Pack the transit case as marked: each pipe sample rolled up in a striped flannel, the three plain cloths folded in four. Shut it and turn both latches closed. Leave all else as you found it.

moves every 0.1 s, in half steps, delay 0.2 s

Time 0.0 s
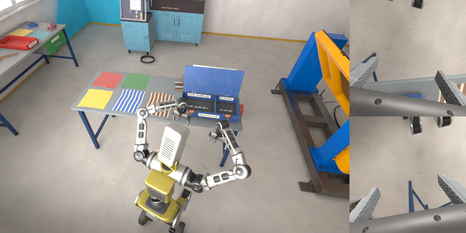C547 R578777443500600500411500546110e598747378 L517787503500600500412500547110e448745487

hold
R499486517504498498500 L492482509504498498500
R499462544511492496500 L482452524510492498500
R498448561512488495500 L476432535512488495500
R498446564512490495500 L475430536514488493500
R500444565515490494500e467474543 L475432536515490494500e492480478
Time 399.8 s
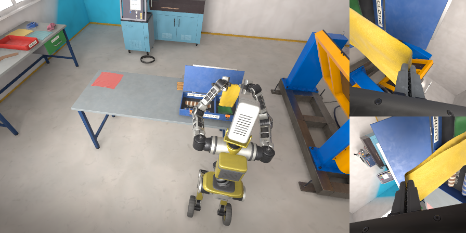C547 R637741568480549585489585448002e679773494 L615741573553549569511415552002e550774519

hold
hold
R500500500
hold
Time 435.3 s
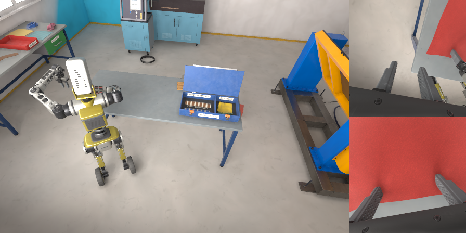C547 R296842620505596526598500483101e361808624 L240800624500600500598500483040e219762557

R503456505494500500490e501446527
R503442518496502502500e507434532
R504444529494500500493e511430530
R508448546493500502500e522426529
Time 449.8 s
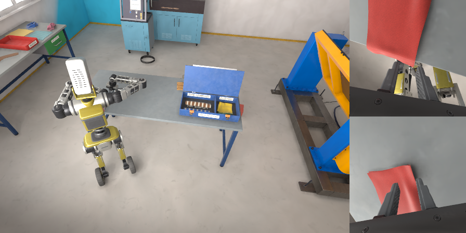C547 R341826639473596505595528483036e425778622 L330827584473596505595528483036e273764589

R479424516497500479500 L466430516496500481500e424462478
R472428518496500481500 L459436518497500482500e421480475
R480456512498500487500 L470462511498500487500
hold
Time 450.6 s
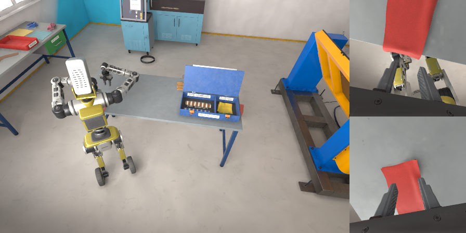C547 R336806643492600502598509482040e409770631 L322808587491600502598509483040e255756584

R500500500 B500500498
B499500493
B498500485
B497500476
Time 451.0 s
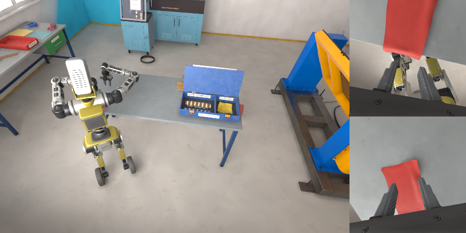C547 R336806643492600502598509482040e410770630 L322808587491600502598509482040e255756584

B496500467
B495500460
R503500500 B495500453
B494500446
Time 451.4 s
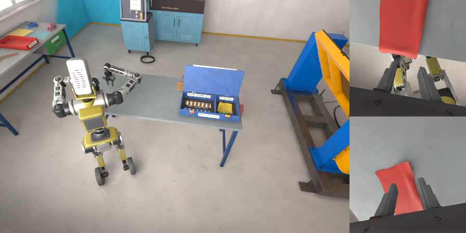C547 R346806641492600502596509474040e420770621 L328808587491600503596509474040e262756590

B493501440
L503500500 B492501435
B492501431
B492500427
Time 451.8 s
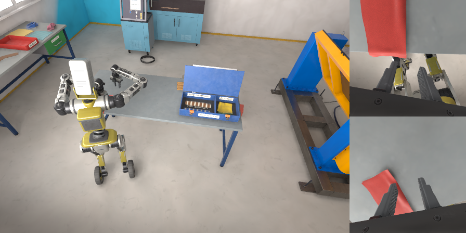C547 R367806635492600504590509458040e437770601 L339808585492600504590509458040e276756599

B491500423
B491501421
R501498498 B491501420
L498500499500502500500 B491501419
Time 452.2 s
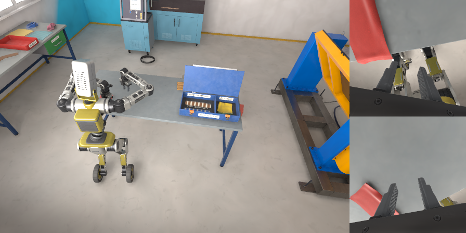C547 R392806621493600506578509438040e453770571 L354808578493600506578509438040e296756608

L500500500 B491501420
B491500421
B491500423
B491501425
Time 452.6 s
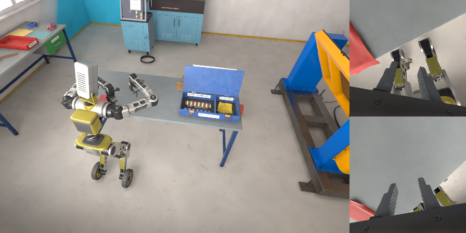C547 R415805600495600507560509421040e461770537 L367808568495600507560509420040e318756611

B492501429
B493500434
B493500439
B493500445
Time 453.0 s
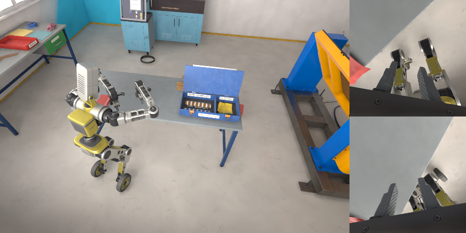C547 R430805577497600508541509409040e461770506 L377808557496600508540509409040e338756609

R499500502 B494501452
B495501459
B496500466
L499500502 B497500473
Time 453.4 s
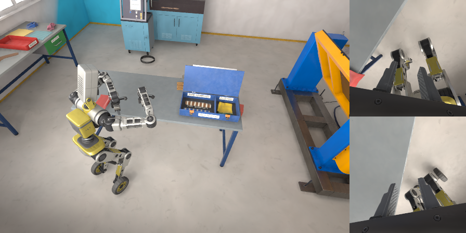C547 R438805558498600509526509404040e457770484 L382808547498600509525509404040e351756606

L499500502500498500500 B498500481
R499500502 B499500490
R499500502 B498500499
B492500508
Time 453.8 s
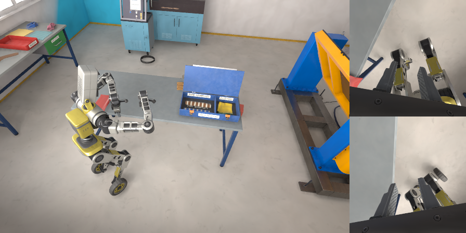C547 R440805549499600509518509402040e455770476 L384808542498600509519509402040e356756604

B482499517
B472499526
R497498500 B462499534
B454499541
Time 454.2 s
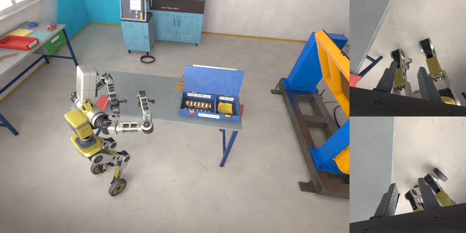C547 R435806549498600508522509403040e452770477 L379808540498600509522509403040e347756600

B447498548
L498500499 B442497553
R500500500 B438496557
R500500500500498500500 B435496559
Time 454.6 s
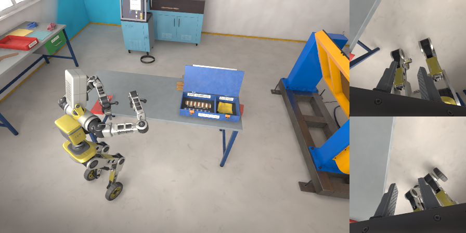C547 R415806547497600508535509407040e440770478 L360808530497600508535509407040e319756583

L500500500 B433496561
B434497561
B436497559
B439497556
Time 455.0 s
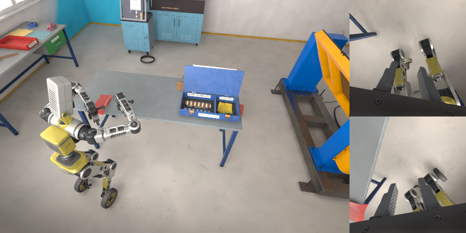C547 R388806539496600507552508415040e425770475 L337808512496600508552509415040e286756557

B444497552
B450497546
B457498539
B465499532
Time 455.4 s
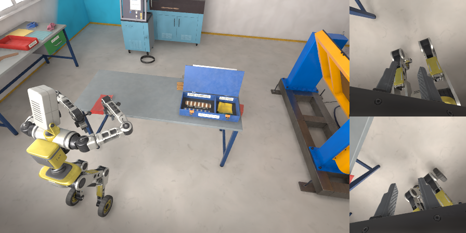C547 R365805527495600507566509425040e413770471 L320808493494600507565509425040e263756529

B474500523
L502500501 B484500514
R503500500 B494500506
hold
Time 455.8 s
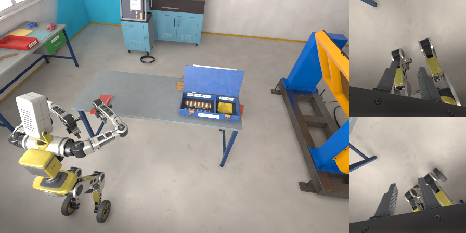C547 R354805519494600506572509431040e408770469 L312808481494600507572509431040e254756515

hold
R500500500500502500500
hold
hold
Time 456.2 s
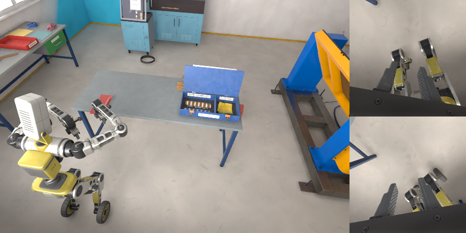C547 R354805519494600506572509431040e408770469 L312808481494600506572509431040e254756515

R496500505503506505500 L482500519498488493500
R492500509509512511503 L462500539497476485503
R491502511511514512500 L454502545497474482500
R492502512510514513505 L458502543496474483500
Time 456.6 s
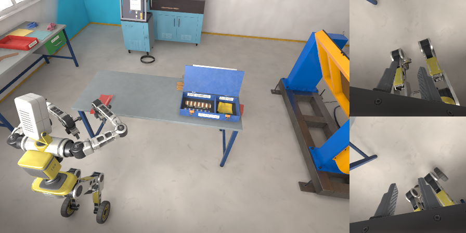C547 R353805520491599508569512429040e409771467 L309808483497600505576506436040e245757517

R492504512510512513500 L463500544496472483500
R492504512510512513500 L464502543496472483500
R490504512510514513500 L464502543496474483500
R491506514510514513500 L467502543497474485503
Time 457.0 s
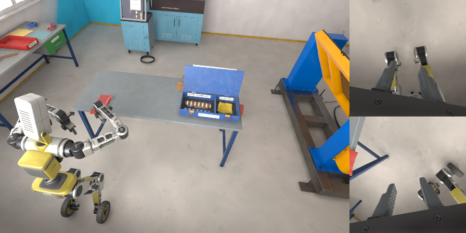C547 R351806522483597517560524424045e411772464 L300808493510599503588493453043e225761517

R491506514510514513500 L469502542497472485500
R491506514511514512504 L471502544496472483500
R490506515511512512500 L472504542497474482500
R490508515510512513500 L475504542499474483503
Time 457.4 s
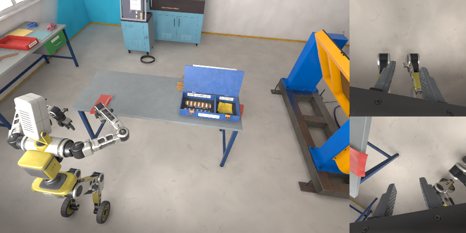C547 R349807525476593527548535420045e412775461 L293809503522598504594480473046e208766513

R490510515508514512500 L477504543497474485500
R491510516508514512503 L478504542496474483500
R490510515510514513500 L479504540496472483500
R490508515511514512500 L481504541496472483500
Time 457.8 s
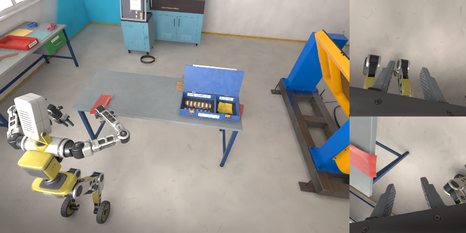C547 R347809529471589536536545419052e413777459 L287810512533594507594467493049e196771507

R490510518511512512500 L484504541497474482500
R490512518510512513503 L485506540497474482503
R489512517510514513500 L488506539497472485500
R489510517510514513500 L489506538496472483500
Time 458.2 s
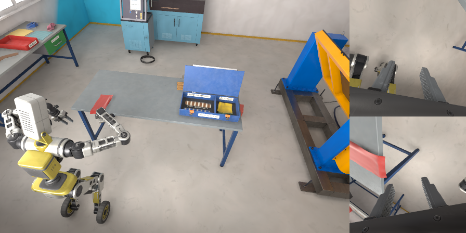C547 R345811533466582546523555420055e414780457 L283810521544589512588455513049e188775501

R490510518511514512500 L489506538497474482500
R490512518511514512503 L492506538497474482500
R490512518510512513500 L495506537497472485500
R490512518510512513500 L496506536497472485504
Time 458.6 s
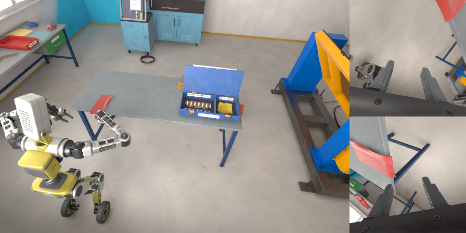C547 R342814536464575556509562422058e414783456 L280812530552583520577444532052e183777497

R490512518510514513500 L496508536496474483500
R490512518509514511500 L496508536497474482500
R490512521511512509500 L500508534497472482500e495504493
R489512519514510509504 L501508533496472483500
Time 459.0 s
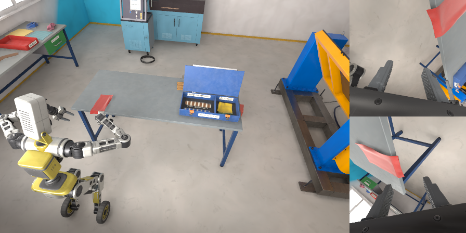C547 R340817540463567565495568427058e413787456 L279813538557577529561437548056e181780494

R490514518516506503500 L503508534496474483500
R489516519520502498500 L504510532497474482503
R488516521521500497500 L507510532499472483500
R488518521519500496500e486540501 L508508531497472485500
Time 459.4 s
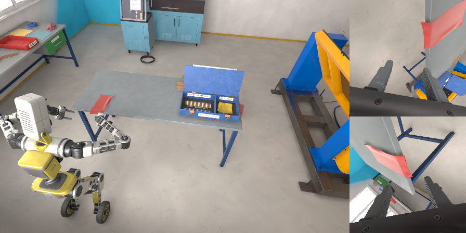C547 R338819545465558574488575435062e411792457 L280815545560570539540432561056e181782494

R489520522521500494500e480552499 L510508529496474483500
R488520521522500495503e475558495 L511510530499476483503
R486520522521500497500e472562492 L512514529510484488500
R485518521518500497500e453590481 L515514526524494494500
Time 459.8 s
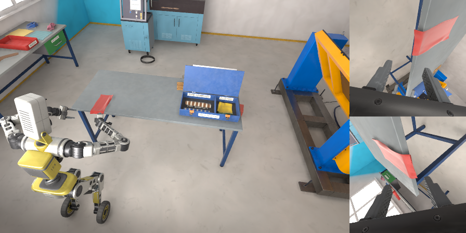C547 R335824550466546582491585448063e407803457 L282817552559563550518429568062e184786495

R482518521518500497500e417630462 L515518526528500495500
R486522522519502496500e386640449 L518524525531500495503e515556492
R492528522519502496500e381616449 L519528527531498495500e521576484
R493528520518502497503e395580461 L522530524528500495500e528586479
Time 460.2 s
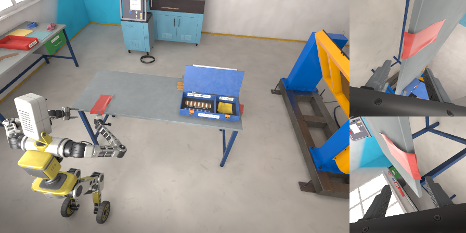C547 R331828555467535588493592461065e390828450 L285821558561550562511418556065e186795495

R492524519518502497500e415552473 L523530522527500496500e541608461
R487520518515502497500e435532484 L522530521525500495500e560632438
R489518517515502497500e452520491 L517532520522498495500e573626426
R487520518515500497500e461514496 L514534520524498497504e581606429
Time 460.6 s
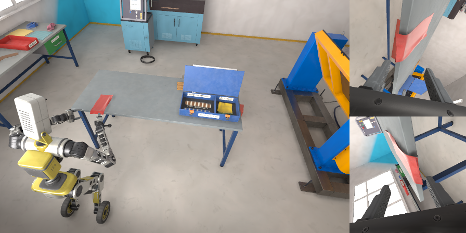C547 R330834559469524592495596474068e371840444 L290828563562534570507408538065e196819487

R486526522517500496500e466512500 L522540524527498496500e587586435
R485528524519500496503e468508504 L528548526531498495500e585562449
R482530524521500497500 L533548523532498493500e575540467
R485526521518502497500 L531540519528498495500e558522484
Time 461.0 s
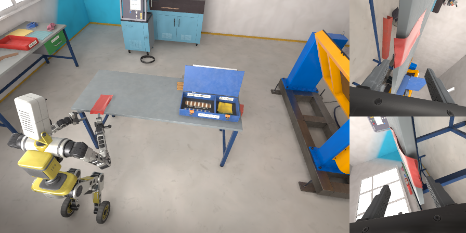C547 R327839564469513594498599486068e364843444 L295836569563518576504402520069e214837473

R492514512 L518522510515500497500e532510496
R497504503503500500500 L506506502506500500500e508504499
hold
hold
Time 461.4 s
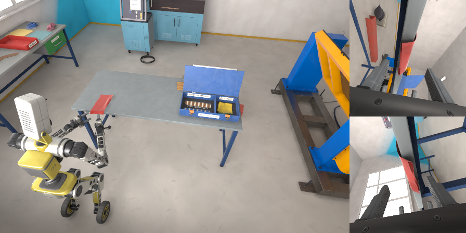C547 R324843567470503595500600496071e361843445 L299843572562503578501400503069e222840471

hold
hold
R501500517 L504500517
R503502534500500500497 L510502532
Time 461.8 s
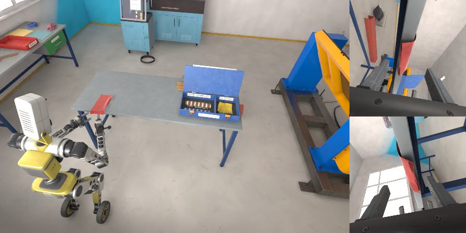C547 R324843567470503595499600497071e361843445 L300843572562503578501400503069e221840472

R505504541 L512502539498500499500
R506502539 L512502539
R503502539 L512502539
R503502537 L509504536
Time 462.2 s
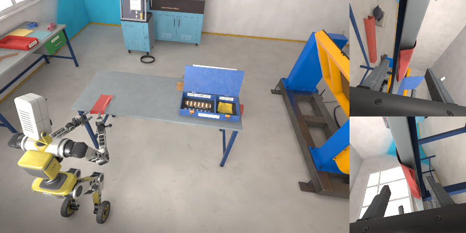C547 R325844575470503595499600497068e362840454 L302843580562503578500400504069e224837479

R503502524 L506502521
L502500507
hold
R501500498498500499489 L500500500500500500488
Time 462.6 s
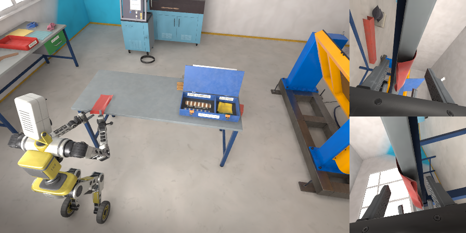C547 R326844581470503595499600497068e362838459 L303844585562503578500400504069e226835484

hold
R500498500
hold
hold
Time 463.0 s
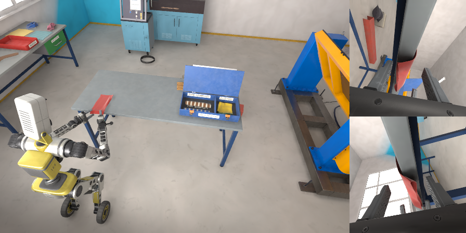C547 R326844580470504595500600496068e362838459 L303844585562503578500400504057e226835484

hold
R498500499502500501490 L500498500500500500490
L500498497
R498500496500500500491e490504494 L498498496500500500490
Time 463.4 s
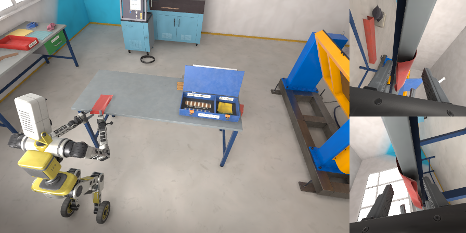C547 R326844580470503595500600497047e362838459 L303844585562503578500400504048e226835484

R500498494 L498500496
R498498493500500500491 L498500493500500500491
R500498494 L498500493
R500498494500500500492 L500498494500500500492
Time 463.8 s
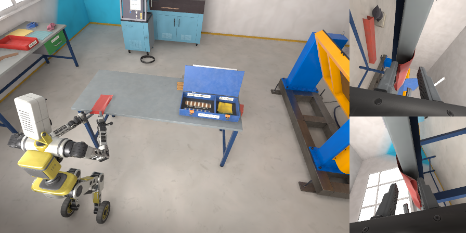C547 R325844579470503595499600497029e360839457 L303843583562503578500400504029e226835483

hold
R500498500500500500493 L500498500500500500493
R500498506 L500498506
R501498508500500500495 L501496508500500500495
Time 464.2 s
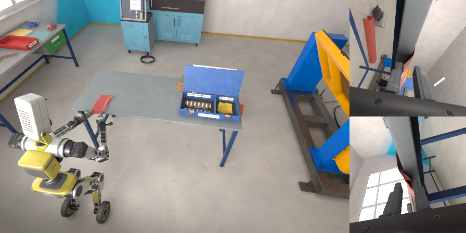C547 R325843579470503595499600496014e360839456 L303843583562503578500400504014e226836482

R502498507 L502498507
R502498504 L502498504
hold
hold
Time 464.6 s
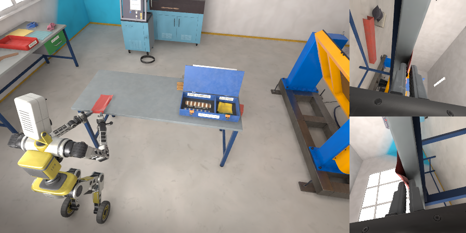C547 R326843580470503595499600497008e360838458 L303843584562503578500400504008e226835484

R500500500500500500495 L500502500500500500492
L500500500
R500498500
hold
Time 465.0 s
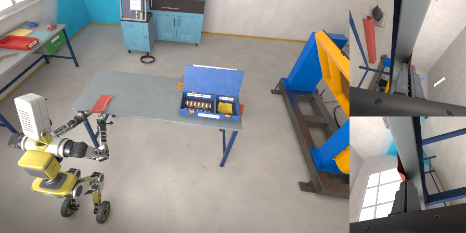C547 R326843580470503595499600496002e360838458 L303843584562503578500400504002e226835484

hold
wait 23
R497480495 L499480502
R495462490497500500500 L499460502499500502500
R496454492494500500500 L499452502496500502500
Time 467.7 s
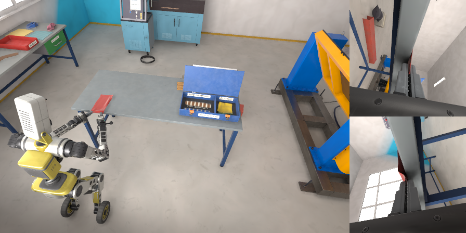C547 R326842580470503595499600496002e359839457 L303842584562503578500400504002e226835484

R498456496494500500500 L500456503494500500500e507500501
R502456501494500500500 L500456506494500500500e516502500
R502456504494500500500 L502456507494500500500e517500504
R501456508494500500500 L504456511494500500500e517496511
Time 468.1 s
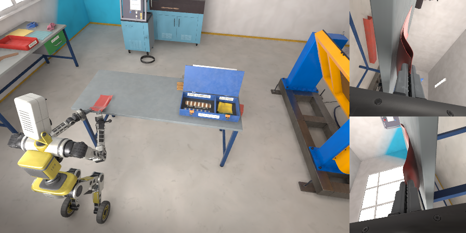C547 R325832579470507595499600493002e353840456 L303832585562506578501400507002e227834484

R502456513494500500500 L502456513493500502500
R504454517493500502500 L504456514493500502500
R503458518 L504460514494500500500
R502474513497502500500 L502476510497500500500
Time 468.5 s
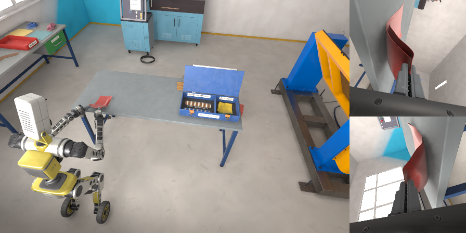C547 R325822581470511595498599488002e349838461 L304822587562511577502401512002e230833487

hold
R500500500500500500500 L500500500
hold
hold
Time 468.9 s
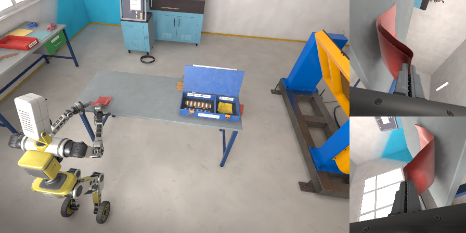C547 R326818583470513595498599486002e348837464 L304818589562512577503401514002e231832489

R499496502 L500496500
R500474506494500500500e501490517 L500476506494500500500
R502450510490500502500 L502452510490498502500
R502440510487500502500 L502440510489498504500
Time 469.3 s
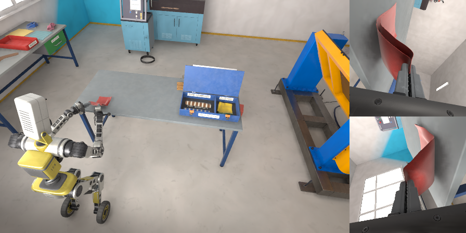C547 R326817583470513595498599485002e348836465 L304817589562513577503401514002e231831490

R502440507487502502500 L501440508486498504500e510470535
R500438506489502501500 L500438506487500502500
R500438506489502501500 L500440503487500502500
R500440503487500502500 L502440501487498502500
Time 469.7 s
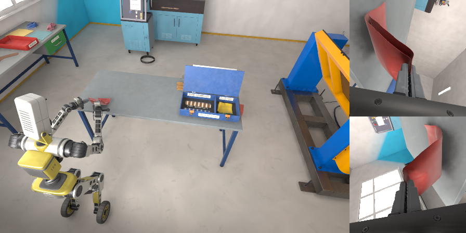C547 R326804585470521593496597477002e346830474 L305804591561521576505403523002e234825497

R500440500487500502500e516460540 L502440501489498504500
R500440497489502501500e536458538 L500440497489498504500
R500440494489502501500e546454536 L498440493489498504500
R498440490489502501500e547450534 L498440490490496502500
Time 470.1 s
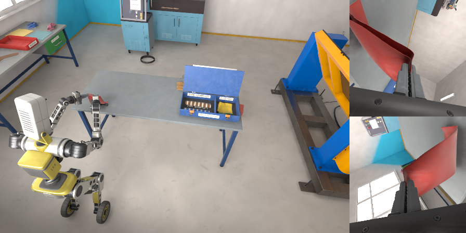C547 R326790585471529591494595468002e349821483 L305791591560529575507405532002e238816504

R498440487489504501500e545446533 L498440487490496502500
R497440485489502501500e542442531 L499442486489498504500
R499440483489502501500e539436528 L497442485489498504500
R499442483490502499500e539432525 L497442482489496504500
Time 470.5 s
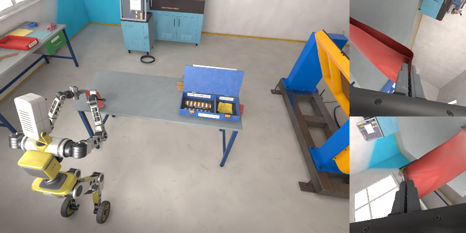C547 R326777583473536589493592461002e359810490 L304778589557536574508408539002e240807510

R496444483490502499500e536430523 L497442482490496502500e499446523
R497442482492502501500e526434519 L497442482493498502500e486444522
R496442481494502500500e510444516 L496444481495498503500
R495444478494502500500 L495444478495498503500
